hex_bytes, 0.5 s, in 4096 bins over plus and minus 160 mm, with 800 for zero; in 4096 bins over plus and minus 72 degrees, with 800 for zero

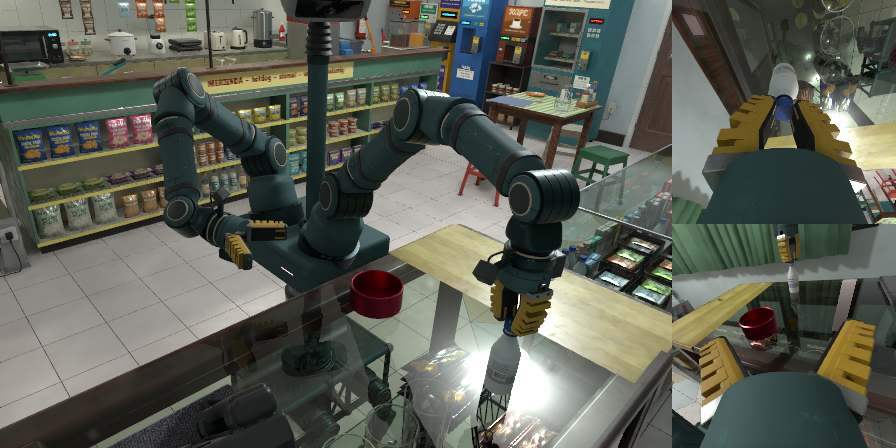R -105 456 822, 91 8 -42, -42 0 -91, 87. L 283 441 604, 0 100 -1, -37 0 93, 17. Camera 575, 2 44 90, 100 -4 0

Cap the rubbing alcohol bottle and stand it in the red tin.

80080080080080080000A8017F68147FD800D1BEC5
